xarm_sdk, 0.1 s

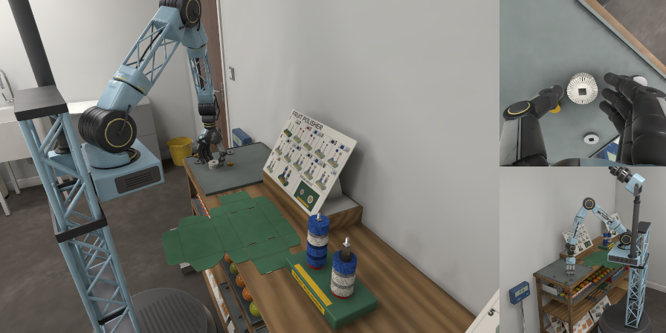R 548 265 49, -1 -1 -100, -34 94 -1, 69, tips 0 -47 176, 30 45 178, 0 45 178, -30 45 178. Base. Camera -86 -1053 740, 48 75 -45, 83 -56 -5
arm.set_servo_cartesian([547.8, 264.5, 48.7, -179.7, -0.5, -160.0])
arm.set_gripper_position(385)
arm.move_thumb(0.0, -47.3, 175.9)
arm.move_index(30.3, 45.0, 178.1)
arm.move_middle(0.0, 45.0, 178.0)
arm.move_ring(-30.3, 45.2, 178.3)
base.move(0.0, 0.0, 0.0)

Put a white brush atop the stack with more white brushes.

arm.set_servo_cartesian([548.3, 263.8, 40.5, -179.7, -0.3, -160.0])
arm.set_gripper_position(386)
arm.move_thumb(0.0, -47.6, 176.2)
arm.move_index(30.3, 45.1, 178.0)
arm.move_middle(0.0, 44.7, 178.5)
arm.move_ring(-30.3, 45.2, 178.2)
base.move(0.0, -0.1, 0.0)
